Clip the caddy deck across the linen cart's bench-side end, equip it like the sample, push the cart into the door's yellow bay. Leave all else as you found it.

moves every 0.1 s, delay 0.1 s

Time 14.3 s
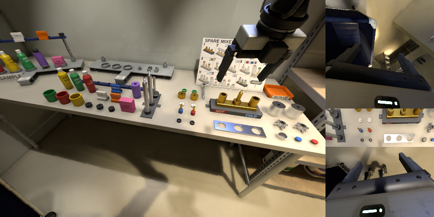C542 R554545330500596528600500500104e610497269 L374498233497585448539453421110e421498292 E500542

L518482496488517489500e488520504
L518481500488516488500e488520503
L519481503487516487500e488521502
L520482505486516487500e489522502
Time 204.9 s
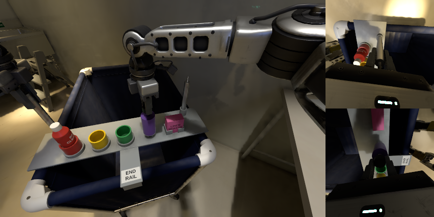C542 R487577332500600500541501409030e553515303 L395569330500600500492499600021e379516260 E500542

R500503500
L500501500500500499500
hold
hold
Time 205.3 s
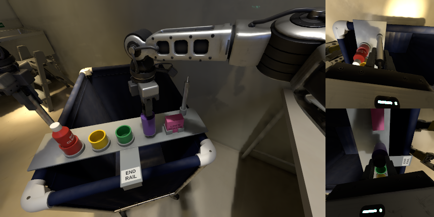C542 R487578332499600500541501409030e553516303 L395571330500600501492499600021e378516260 E500542

R500502500 L500504500
R500505500 L500508500
R500506500 L500512500
R500506500 L501514500
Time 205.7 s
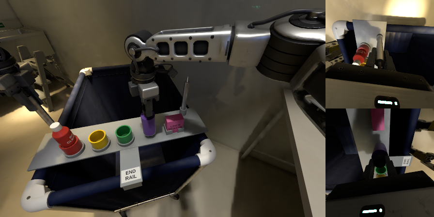C542 R487579332499600500541501409030e553516303 L395572330500600501492499600021e378517260 E500542

R499507500 L500516500
R499509500 L500516500
R499511500 L500516500
R499514500 L500516501
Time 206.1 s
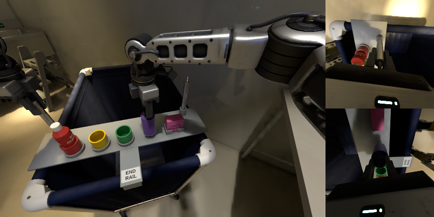C542 R487580333499600501541501409030e553517304 L395576331500600501492499600021e378518261 E500542

R499516500 L500514501
R499518500 L500515501
hold
hold
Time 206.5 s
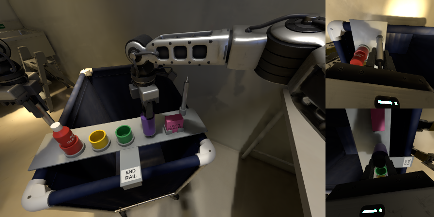C542 R487581333499600502541502409030e553518304 L395579331499600501492499600021e378519262 E500542

R499518500
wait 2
R499513500 L500511501
R499508500 L500506501
R499503500 L500502500
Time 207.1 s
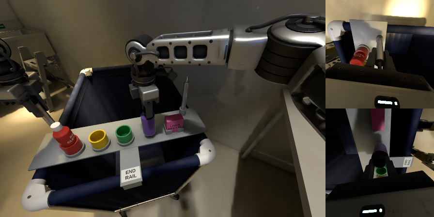C542 R487580333499600502541502409030e553517304 L395579331499600501492499600021e378519262 E500542

R499499500 L500498500
R499498500 L500497500
hold
hold
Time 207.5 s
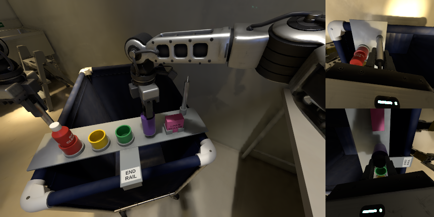C543 R487580332500600500541501409030e553517303 L395578330500600500492500600021e378519260 E500542

R499498500500500500522 L501497500500500500523
hold
hold
hold
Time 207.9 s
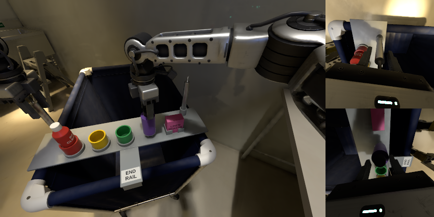C542 R487580332500600501541501409052e553517303 L395577330500600501492499600044e378519260 E500542

R500500500 L499501500
R500497500 L499496499
R500494500 L500488499e501493499
R500491500 L500476500
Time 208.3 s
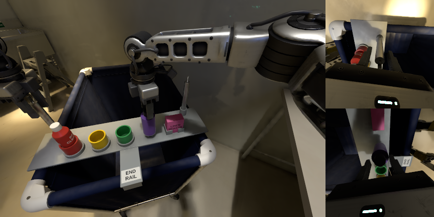C542 R487579332500600500541501409052e553517303 L395576330500600501492500600044e378518260 E500542

R501489500 L500465500
R501487500 L500461500
R500488500 L500462500
R500490500 L500472500
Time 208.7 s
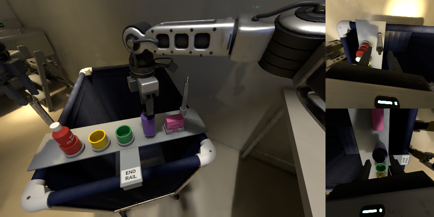C542 R487574332500600501541501409052e553514303 L395561330500600501492499600044e379514260 E500542

R500493500 L500483500
R500497500 L500493500
R500499500
hold
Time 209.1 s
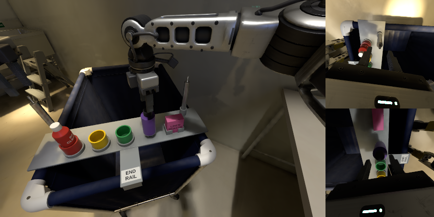C542 R487571332500600501541501409052e553513302 L395554330500600500492500600044e380511260 E500542

L500500500
hold
B500500497
B500500491
B500500484
B500500478
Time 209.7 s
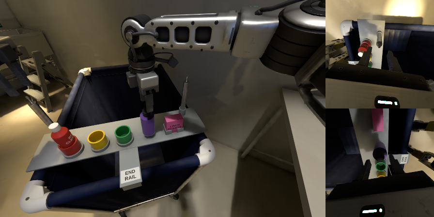C542 R487571332500600501541501409052e553513302 L395554330500600500492500600044e380511261 E500542

B500500472
L501501501 B500500466
B500500460
B500500454
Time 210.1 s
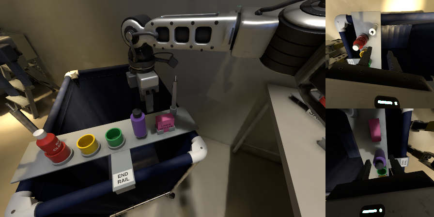C542 R487571332500600501541501409052e553513302 L395554330500600500492500600044e380511261 E500542

R501500500 B500500449
B500500444
B500500440
B500500436
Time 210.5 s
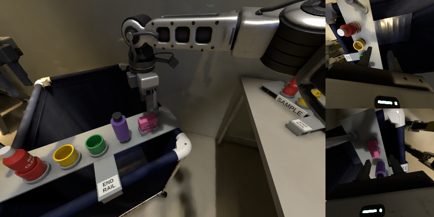C542 R487571332500600501541501409052e553513302 L395554330500600500492500600044e380511261 E500542

B500500432
L501499500 B500500428
R501500500 B500500424
B500500422
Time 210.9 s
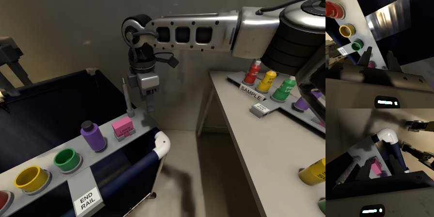C542 R487571332500600501541501409052e553513302 L395554330500600500492500600044e380511261 E500542

R501500500500501500500 B500500420
R500500500 L500500500 B500500419
B500500417
B500500416
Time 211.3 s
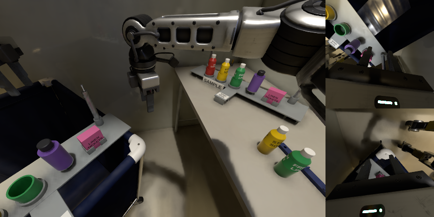C542 R488571332500600500541501409052e554513302 L396554331500600500492500600044e380511261 E500542

B500500416
L500500500 B500500417
B500500418
B500500419
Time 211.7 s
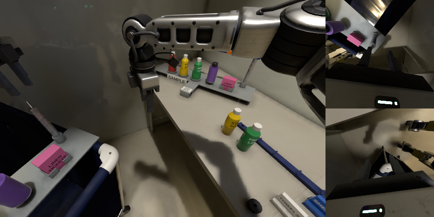C543 R488571332500600500540501409052e554513302 L396554331500600500492500600044e380511261 E500542

B500500420
B500500423
B500500426
B500500429
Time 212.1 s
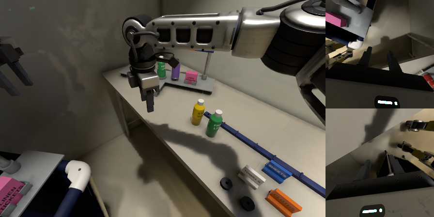C543 R488571332500600500540501409052e554513302 L396554331500600500492500600044e380511261 E500542

B500500432
B500500436
B500500441
R499500500 B500500446
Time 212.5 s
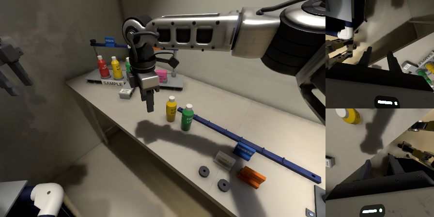C543 R488571332500600500541501409052e554513302 L395554331500600500492500600044e380511261 E500542

L499500499 B500500451
B500500456
B500500461
B500500467
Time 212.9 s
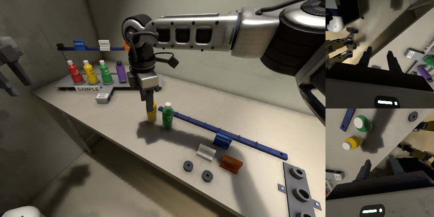C542 R487571332500600500541501409052e553513302 L395554330500600500492500600044e380511261 E500542

R500500500500499500500 B500500473
R499500499 B500500480
L499500499 B500500486
R499500500 B500500492
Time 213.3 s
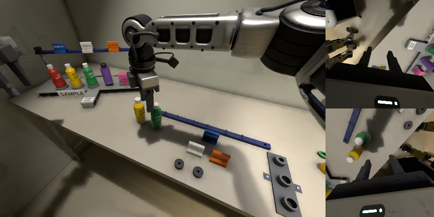C542 R487571332499600500541501409052e553513302 L395554330500600500492500600044e380511261 E500542

hold
hold
hold
hold
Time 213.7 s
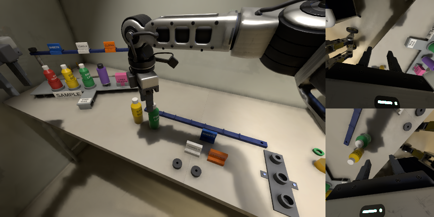C542 R487571332500600500541501409052e553513302 L395554330500600500492500600044e380511261 E500542

R504500500 L505502502500502500524
R507500499 L512504504500506500500
R509500499 L521507508500510500500
R512500499 L529510512500514500500
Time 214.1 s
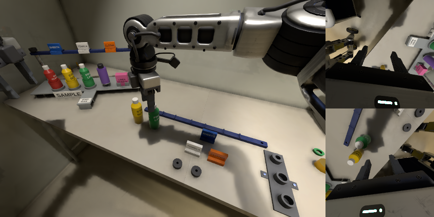C542 R489571332500600500541501409052e555513302 L398555331500600500497500600068e381511262 E500542

R517500499 L534513514500516500500
R522500498 L536513515500517500500
R524500498 L537512514500518500500
R525500498 L536513514500517500500
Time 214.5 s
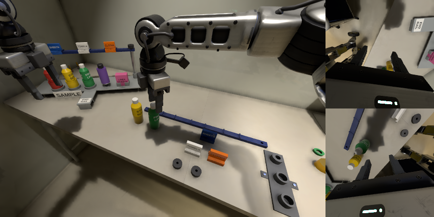C542 R496571331500600501541501409052e562512302 L412560337500600500520500598068e385510270 E500542

R527500498 L536513514500517500500e518497521
R529500498 L536513514500517500500e520498522
R530500497 L536512514500517500500e521501522
R529500497 L536513515500518499500e522504522
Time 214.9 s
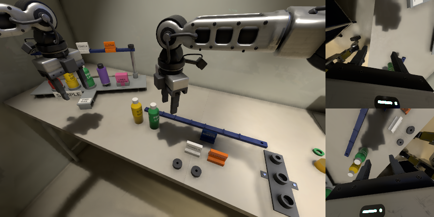C542 R508571330499600501541501409052e574512300 L428566343499600500545500589068e394510280 E500542

R528500498 L536513515500518499500e524503521
R528500498 L536513514500517500500
R528500497 L536513514501517500500
R527500497 L536513514501517500500
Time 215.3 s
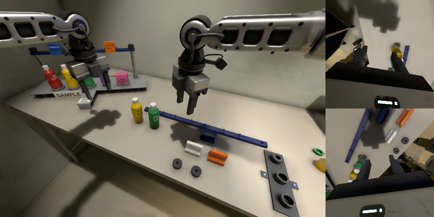C542 R520571329499600501541501409052e585512296 L444572349500600499567501574068e404511289 E500542

R525500498 L535513514500517500500
R523500498 L535512515500517500500
R518500498 L534512514500517500500
R513500499 L532511512500515500500
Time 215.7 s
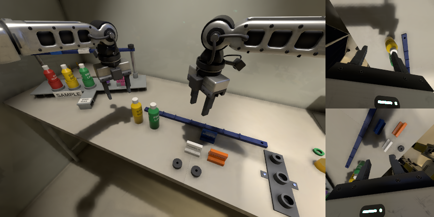C542 R532571328499600501541501409052e594513292 L459577356500600500584501554068e418515298 E500542

R510500499 L524508509501511500500
R508500499 L514505506501507500500
L506503503
L502501501500501499500
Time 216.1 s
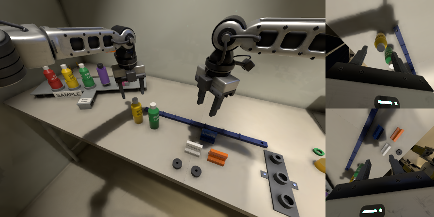C542 R537571328499600501541501409052e598514289 L470581360499600500593501538068e428519302 E500542

hold
R500500500
hold
hold
L499507500
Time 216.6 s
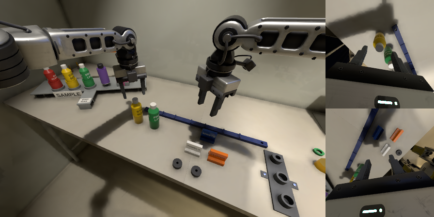C542 R537571328500600501541501409052e598514289 L471581360500600500593500537068e429519302 E500542

L499515500
L499528500
L500537500
L500539500
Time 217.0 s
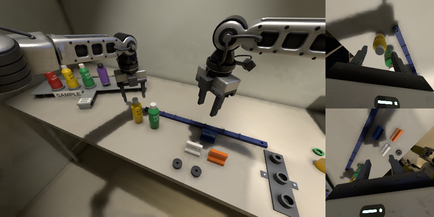C542 R537571328500600501541501409052e598514289 L470588360500600500593500537068e428522302 E500542

L500535500
L500526500
L500516500
L500508500
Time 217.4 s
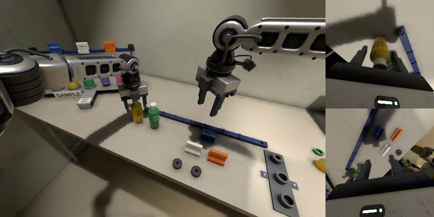C542 R537571328500600500541501409052e598514289 L471603360500600500593500537068e430530303 E500542

hold
hold
hold
L499500500500500501496
hold
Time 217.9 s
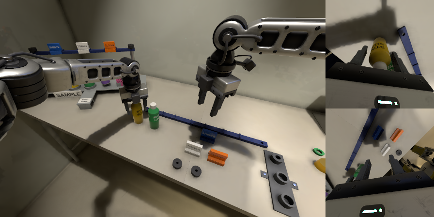C542 R537571328500600500541501409052e598514289 L471605360500600500593500537068e430532303 E500542

L500500500500500500496
L501499500500500500496
L500500500500500500496
L500500500500500500496
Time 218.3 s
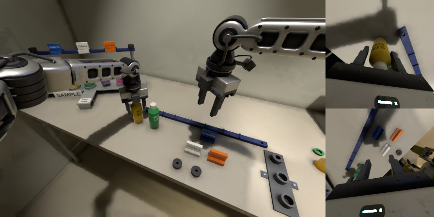C542 R537571328500600500541501409052e598514289 L470605360499600500593501537060e430531303 E500542

L500500500500500500496
L500500500500500500496
L500500500500500500496
L500500500500500500496
